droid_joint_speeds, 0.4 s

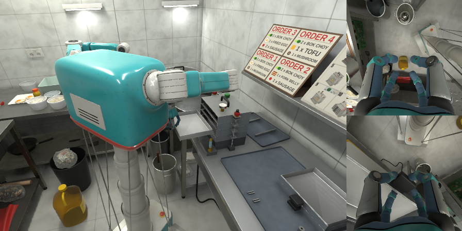R joints 75 32 -95 125 65 -77 59, 270 -89 132, 3 -2 -100, 61 79 0, 37, tips 0 -26 122, 20 0 122, 0 24 122, -23 0 122. L joints 57 80 -55 126 -90 88 -17, 359 325 275, 0 0 -100, 24 -97 0, 40, tips 0 26 123, 26 0 123, 0 -27 123, -27 0 123. Torso joints 614. Base. Camera -446 -636 746, 69 51 -52, 58 -81 -2

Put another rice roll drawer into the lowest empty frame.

[0.00, 0.00, -0.02, -0.03, -0.02, 0.00, -0.03, 0.82, 0.000, 0.000, 0.000, 0.000, 0.000, 0.000, 0.000, 0.000, 0.000, 0.000, 0.000, 0.000, 0.00, 0.00, 0.00, 0.00, 0.00, 0.00, 0.00, 0.69, 0.000, 0.000, 0.000, 0.000, 0.000, 0.000, 0.000, 0.000, 0.000, 0.000, 0.000, 0.000, 0.000, 0.000, 0.000, 0.000]
